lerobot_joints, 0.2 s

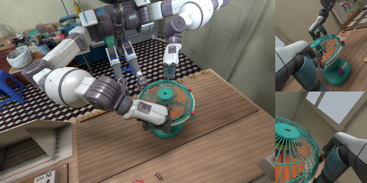R joints 126 39 -80 82 97 -46 -9, 933 -69 982, 19 22 -96, 62 73 29, 45, tips 22 -14 152, 31 54 79, 8 49 80. L joints 146 54 -102 127 57 -51 61, 715 75 982, 26 -14 -96, -85 45 -29, 44, tips 22 14 152, 30 -52 80, 7 -50 80. Torso joints 275. Base. Camera 1143 -180 1454, -67 14 -73, 35 93 -13
{"right_j1.pos": 126.4, "right_j2.pos": 39.3, "right_j3.pos": -80.5, "right_j4.pos": 82.3, "right_j5.pos": 96.6, "right_j6.pos": -46.0, "right_j7.pos": -9.4, "right_grip.pos": 38, "right_thumb_x.pos": 21.6, "right_thumb_y.pos": -14.0, "right_thumb_z.pos": 151.7, "right_index_x.pos": 30.7, "right_index_y.pos": 53.6, "right_index_z.pos": 79.0, "right_middle_x.pos": 7.7, "right_middle_y.pos": 49.5, "right_middle_z.pos": 80.1, "left_j1.pos": 146.4, "left_j2.pos": 54.4, "left_j3.pos": -102.3, "left_j4.pos": 126.6, "left_j5.pos": 56.9, "left_j6.pos": -51.0, "left_j7.pos": 60.5, "left_grip.pos": 37, "left_thumb_x.pos": 21.8, "left_thumb_y.pos": 13.5, "left_thumb_z.pos": 151.6, "left_index_x.pos": 30.4, "left_index_y.pos": -52.3, "left_index_z.pos": 79.6, "left_middle_x.pos": 7.2, "left_middle_y.pos": -49.7, "left_middle_z.pos": 80.4, "t1.pos": 275.2, "forward.pos": 0.0, "left.pos": 0.0, "turn_left.pos": 0.0}

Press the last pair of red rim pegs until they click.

{"right_j1.pos": 126.5, "right_j2.pos": 39.5, "right_j3.pos": -81.5, "right_j4.pos": 82.5, "right_j5.pos": 96.8, "right_j6.pos": -44.9, "right_j7.pos": -9.5, "right_grip.pos": 38, "right_thumb_x.pos": 21.6, "right_thumb_y.pos": -14.2, "right_thumb_z.pos": 152.3, "right_index_x.pos": 30.6, "right_index_y.pos": 53.7, "right_index_z.pos": 79.2, "right_middle_x.pos": 7.7, "right_middle_y.pos": 49.5, "right_middle_z.pos": 79.9, "left_j1.pos": 146.1, "left_j2.pos": 54.4, "left_j3.pos": -103.1, "left_j4.pos": 126.9, "left_j5.pos": 55.5, "left_j6.pos": -50.6, "left_j7.pos": 61.4, "left_grip.pos": 37, "left_thumb_x.pos": 21.2, "left_thumb_y.pos": 13.3, "left_thumb_z.pos": 152.0, "left_index_x.pos": 30.5, "left_index_y.pos": -52.2, "left_index_z.pos": 79.8, "left_middle_x.pos": 7.2, "left_middle_y.pos": -49.6, "left_middle_z.pos": 80.4, "t1.pos": 274.9, "forward.pos": 0.0, "left.pos": 0.0, "turn_left.pos": 0.0}
